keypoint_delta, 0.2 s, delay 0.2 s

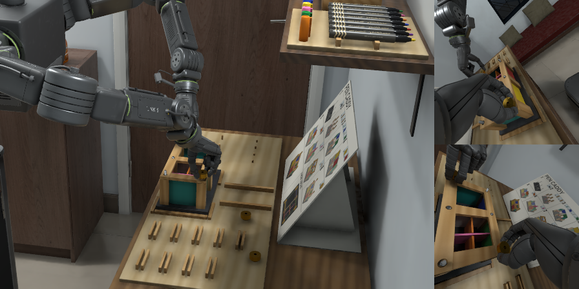R -6 748 1366, -1 100 -1, 80 1 59, 18, tips 12 24 104, 21 55 105, 5 55 105, -8 34 49, -18 33 44. L -69 749 1559, 0 100 1, -2 -1 100, 17, tips 16 -24 104, 20 -53 105, 5 -55 105, -8 -33 49, -18 -33 44. Base. Camera 868, 2 44 90, 100 -4 0

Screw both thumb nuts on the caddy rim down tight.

R500499499509500529493500476t502513496i498492497m500494498r499501499l500501499 L500499501520499476485499520t496492498i499506498m500505498r499498498l500499499 B500500500
